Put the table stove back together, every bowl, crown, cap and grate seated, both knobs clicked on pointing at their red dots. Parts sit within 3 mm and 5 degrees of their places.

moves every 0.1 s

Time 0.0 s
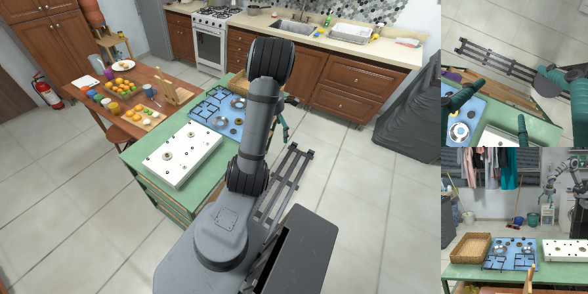C550 R557650391527596493547480414128e523549347 E446550

hold
B500498500
B500492500
B500484500
B500476500
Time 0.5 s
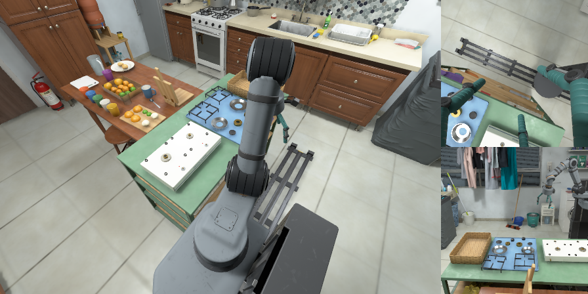C550 R557650392528596494547481414128e523549347 E446550

B500468500
B500461500
B500454500
B500448500
B500442500
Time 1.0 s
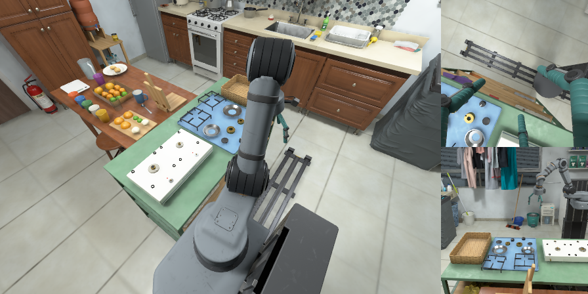C550 R557650392527596494547481414128e522549345 E446550

B500438500
B500435500
B500432501
B500430501
B500429500
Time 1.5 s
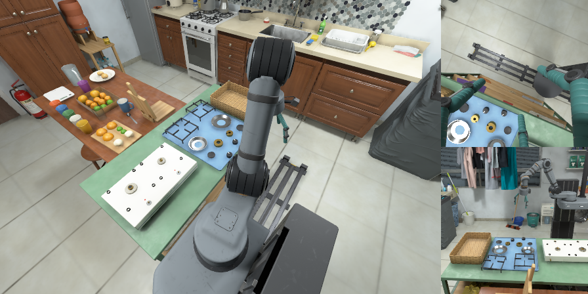C550 R557650391527596493548481414128e521549344 E446550

B500428500
B500429500
B500431500
B500434500
B500436500
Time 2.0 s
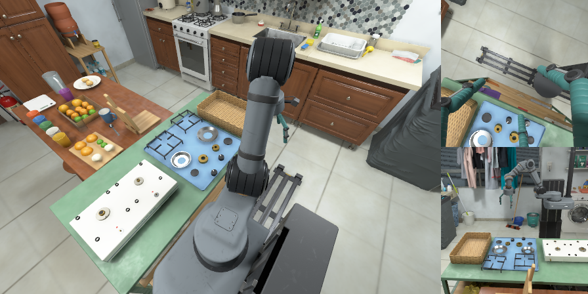C550 R557650391527596493547480414128e521549345 E446550

B500440500
B500446500
B499452500
B499458500
B500464500
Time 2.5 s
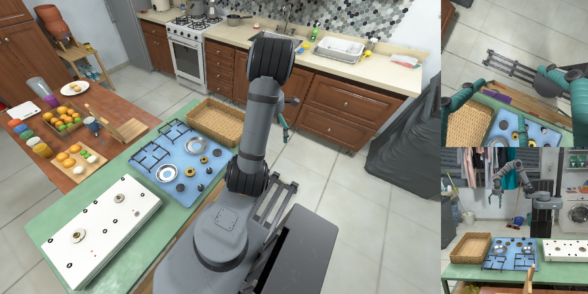C550 R557650392527596493547480414128e522549346 E446550

B501472500
B500480500
B499488500
hold
hold
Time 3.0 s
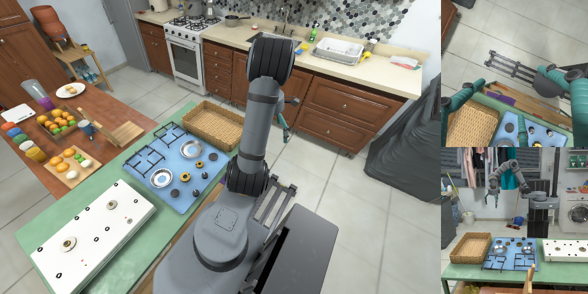C550 R557651391527596493547480414128e523550347 E446550

hold
hold
hold
hold
hold
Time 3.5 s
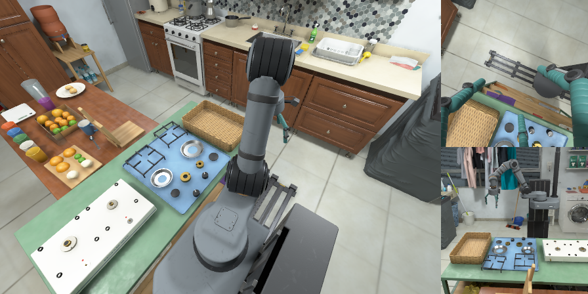C550 R557650391527596493548480414128e523549347 E446550

hold
R500501500
R500505500e500505500
R500510500e500511500
R500515500e500516500
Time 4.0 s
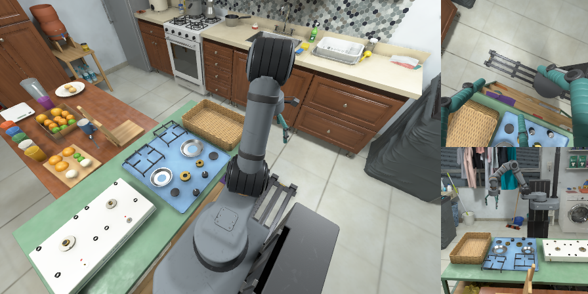C550 R557651391527596493547480414128e523549348 E446550

R500519500e500519500
R500524500e500521501
R500525500e500522502
R500524500e500522501
R500521500e500521500
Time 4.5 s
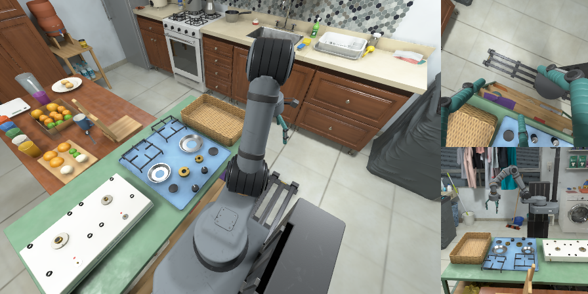C550 R557652391527596493547480414128e524549348 E446550

R500520500e500520500
R500521500e500520500
R500520500e500520500
R500520500e500520500
R500520500e500520499
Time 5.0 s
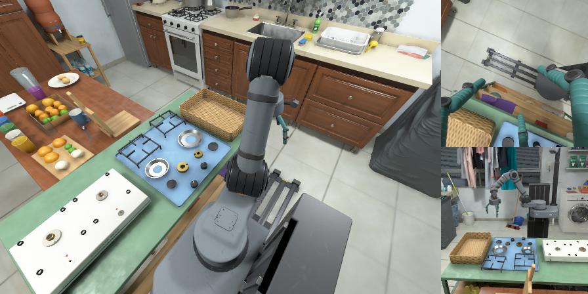C550 R557652392527596493547480414128e524549348 E446550

R500521500e500521500
R500520500e500521499
R500521500e500521499
R500521500e500521500
R500521500e500521500
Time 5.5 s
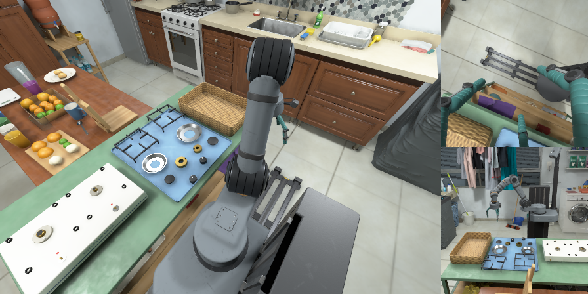C550 R557652391527596493547480414128e524549348 E446550

R500520500e500521500
R500520500e500521499
R500520500e500521500
R500521500e500521500
R500521500e500521500
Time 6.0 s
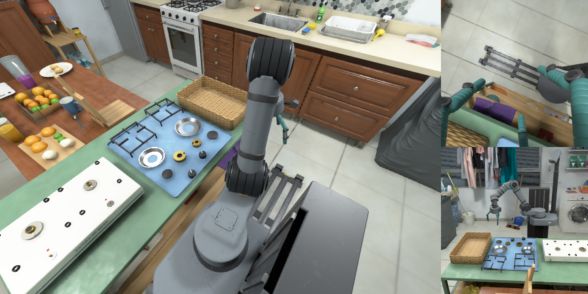C550 R557652392527596493548480414128e524549348 E446550

R500521500e500521500
R500519500e500520499
R500517500e500520498
R500512500e499516497
R500507500e500510499
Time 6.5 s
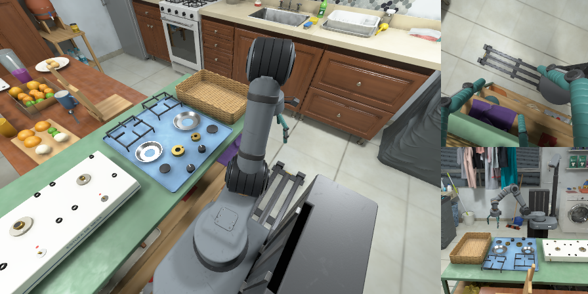C550 R557650391527596493547481414128e523549347 E446550

hold
hold
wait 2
E505500
E525498
E557495
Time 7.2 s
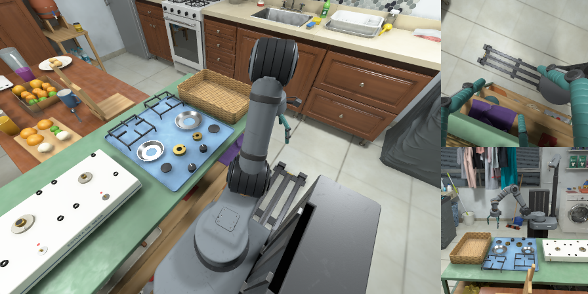C550 R561650390527596492545480413128e527549347 E447550

E590493
E615491
E624490
E615491
E590493
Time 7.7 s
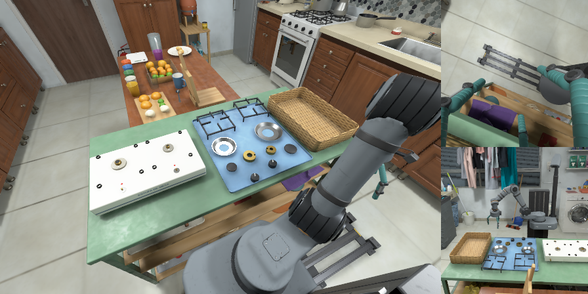C548 R629651340520596481498480402128e578550318 E475548

E555496
hold
hold
hold
hold
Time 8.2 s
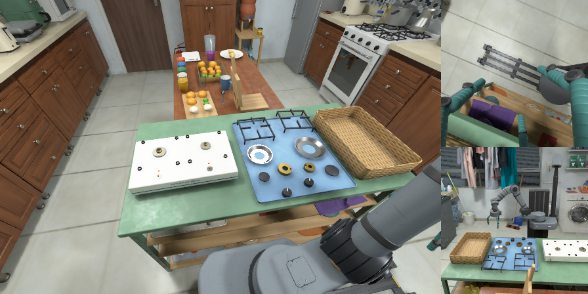C547 R652652303515596476474480405128e598551295 E490547

hold
hold
R495498506499500499500
R488495514498499497460
R478491526496499493460
R470486535495498490460
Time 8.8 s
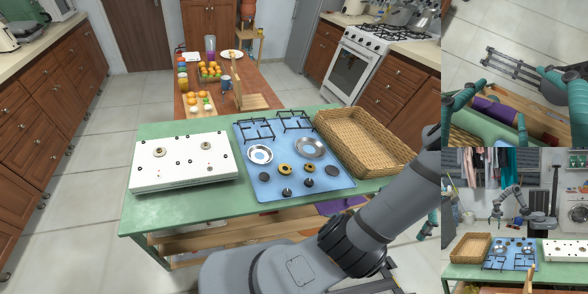C547 R645649311522594473473479406120e592549299 E490547

R464485542496498488460
R461486545498497487460
R460489546500497487460
R460491546502497487460
R459494547505496489460
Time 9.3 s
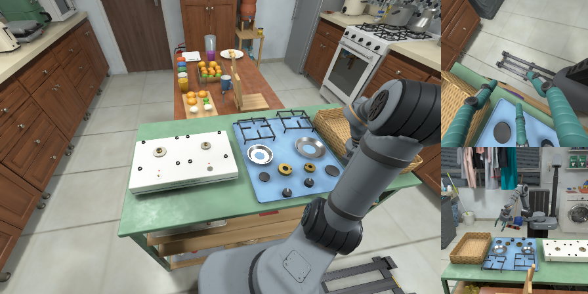C547 R625642336546585474475485404076e572546309 E490547

R459495547508496492460
R459497547510496495460
R459499548511495497460
R458501548511495498462
R458502548512495499500
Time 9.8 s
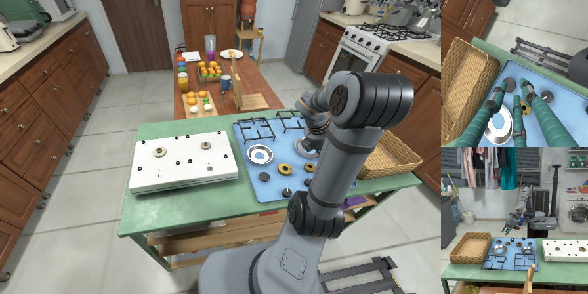C547 R602641362555584495482505402031e558546317 E490547

R459504549512495499500
R459505549512495500500
R461507549511495500500
R465509547510496501500
R475513540508496501500
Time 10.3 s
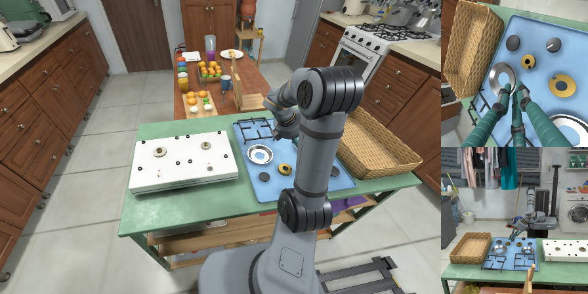C547 R582645388555582515490525404016e548548328 E490547

R486515530506497501500
R497513517
R503510507502499501500
R505506502
R503503501
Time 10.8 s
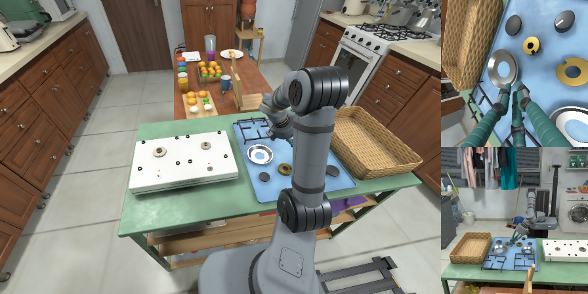C547 R581651394554582520492529405016e546552335 E490547

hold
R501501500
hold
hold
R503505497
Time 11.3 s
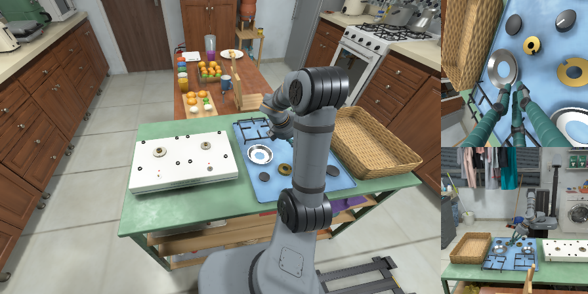C547 R581651394554582520492529405016e546552335 E490547

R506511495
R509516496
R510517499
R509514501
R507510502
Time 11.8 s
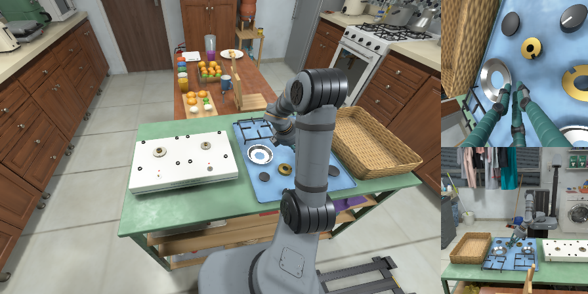C547 R586659393554582520492529405016e549554339 E490547

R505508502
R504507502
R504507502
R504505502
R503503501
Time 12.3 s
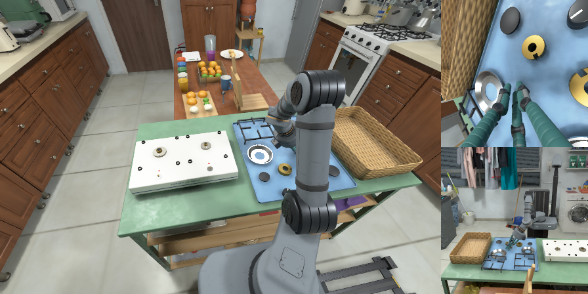C547 R588662394554582520492529405016e550556342 E490547

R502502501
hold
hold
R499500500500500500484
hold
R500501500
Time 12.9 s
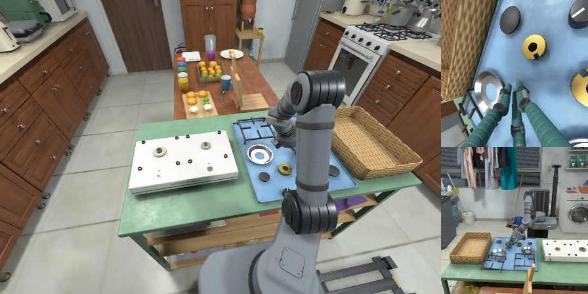C547 R588663394554582520491529405010e550557342 E490547

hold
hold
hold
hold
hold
